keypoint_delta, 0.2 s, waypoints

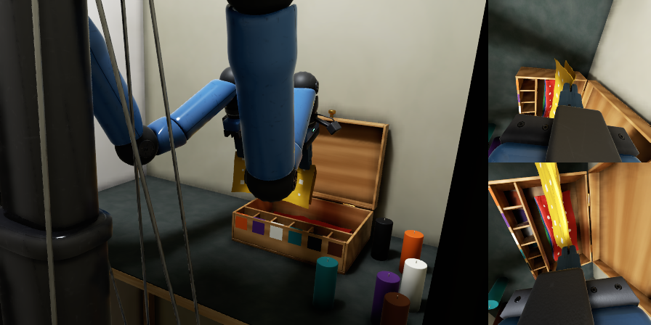R 180 302 1085, 15 95 28, 46 -32 83, 2. L 9 302 1181, 15 95 27, 46 -30 83, 2. Base. Camera 527, 1 27 96, 100 -4 0

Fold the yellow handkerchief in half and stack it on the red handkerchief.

R499500501502499503498501496 L499500501498502496502499503 B495462496
